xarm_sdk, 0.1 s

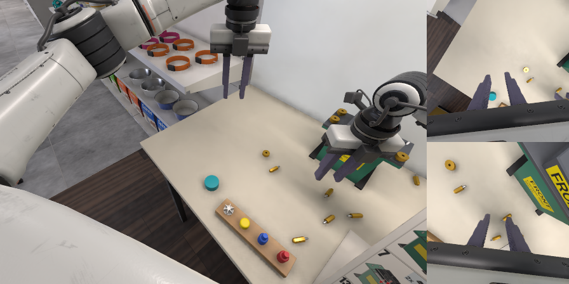R 503 -157 78, 0 0 -100, 29 -96 0, 39. L 574 151 215, 0 0 -100, 36 -93 0, 34. Base. Head 23 49. Camera 142 31 510, 61 26 -75, 39 -92 0
right.set_servo_cartesian([502.9, -157.0, 78.2, 179.9, -0.2, 16.7])
right.set_gripper_position(261)
left.set_servo_cartesian([574.3, 150.9, 214.9, -179.8, -0.1, 21.1])
left.set_gripper_position(227)
base.move(0.0, 0.0, 0.0)
head.move(22.9, 48.6)

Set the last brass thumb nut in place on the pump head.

right.set_servo_cartesian([503.0, -157.1, 78.0, 180.0, -0.4, 16.7])
left.set_servo_cartesian([574.2, 150.3, 214.7, -179.7, 0.0, 21.1])
base.move(-17.6, -0.8, 5.9)
